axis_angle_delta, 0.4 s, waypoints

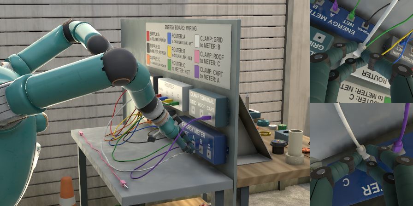R 626 -173 76, 66 7 -75, 20 94 26, 0, tips 0 -7 144, 12 14 147, -12 -4 143. L 526 4 245, 67 1 -74, -30 92 -26, 0, tips 0 8 144, 12 -14 148, -12 3 143. Base. Camera 27 -1455 510, 34 92 -19, 94 -35 -1

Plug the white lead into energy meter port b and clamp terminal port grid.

right position: 1.1 0.0 0.0; thumb: 0.0 1.6 -0.9; index: 0.0 -2.0 -0.8; middle: 0.0 -0.8 -0.4
left position: 0.0 0.0 0.0; thumb: 0.0 -1.4 -0.7; index: 0.0 1.8 -0.8; middle: 0.0 0.6 -0.3
